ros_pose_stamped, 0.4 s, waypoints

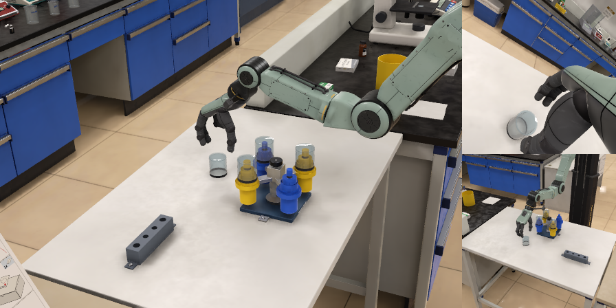R 736 207 936, -1 0 -100, 98 17 -1, 74, tips 20 9 149, 31 102 150, 8 102 150, -13 48 80. Base. Camera -545 1249 1755, 68 -58 -46, -66 -75 -3
pose: {position: {x: 0.7358, y: 0.2074, z: 0.9356}, orientation: {x: -0.643, y: -0.766, z: 0.005, w: 0.004}}
gripper: {position: 0.0735}
thumb: {thumb_x: 0.0196, thumb_y: 0.0095, thumb_z: 0.1488}
index: {index_x: 0.0312, index_y: 0.1020, index_z: 0.1501}
middle: {middle_x: 0.0082, middle_y: 0.1022, middle_z: 0.1502}
ring: {ring_x: -0.0132, ring_y: 0.0481, ring_z: 0.0796}
base: {forward: 0.0000, left: 0.0000, turn_left: 0.000}

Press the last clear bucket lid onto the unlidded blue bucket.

pose: {position: {x: 0.7386, y: 0.2076, z: 0.9196}, orientation: {x: -0.643, y: -0.766, z: 0.000, w: -0.001}}
gripper: {position: 0.0738}
thumb: {thumb_x: 0.0197, thumb_y: 0.0088, thumb_z: 0.1485}
index: {index_x: 0.0311, index_y: 0.1022, index_z: 0.1501}
middle: {middle_x: 0.0082, middle_y: 0.1016, middle_z: 0.1502}
ring: {ring_x: -0.0132, ring_y: 0.0481, ring_z: 0.0797}
